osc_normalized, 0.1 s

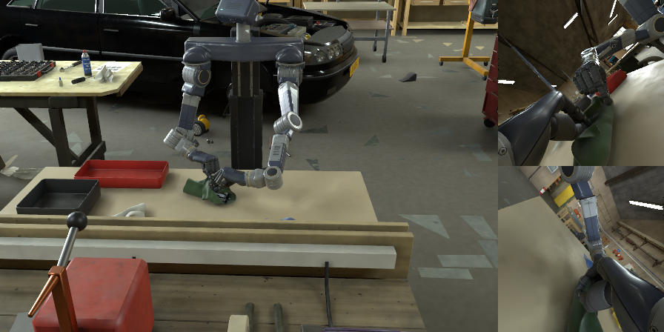R 512 -90 867, 37 32 -87, 24 87 42, 0, tips 12 44 121, 17 51 123, 7 45 63, -11 43 56, -22 42 51. L 585 -79 871, 0 -72 -69, 21 67 -71, 0, tips 13 -41 125, 25 -46 124, 6 -52 126, -10 -43 56, -22 -42 51. Base. Camera 2239 151 1744, -90 -5 -43, -6 100 -1

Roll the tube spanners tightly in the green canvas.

[0.000, 0.000, 0.000, 0.000, 0.000, 0.000, 1.00, -0.010, -0.068, 0.039, -0.014, 0.068, 0.041, -0.003, -0.006, 0.034, 0.004, -0.010, 0.032, 0.002, -0.009, 0.028, 0.000, 0.000, 0.000, 0.000, 0.000, 0.000, 1.00, 0.000, 0.000, 0.000, 0.000, 0.000, 0.000, 0.000, 0.000, 0.000, 0.000, 0.000, 0.000, 0.000, 0.000, 0.000, 0.000, 0.000, 0.000]
